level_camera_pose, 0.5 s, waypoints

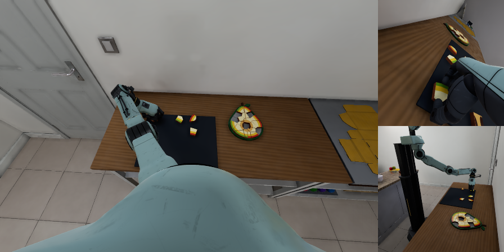R -228 765 569, 0 100 0, 100 0 -6, 27, tips 22 24 130, 23 87 131, 8 53 86, -13 49 77. Base. Camera 1632, 0 83 55, 100 0 0
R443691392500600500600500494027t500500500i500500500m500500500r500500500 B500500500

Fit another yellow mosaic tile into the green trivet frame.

R444686392500600500600500496012t501513495i502487496m500500494r500501495
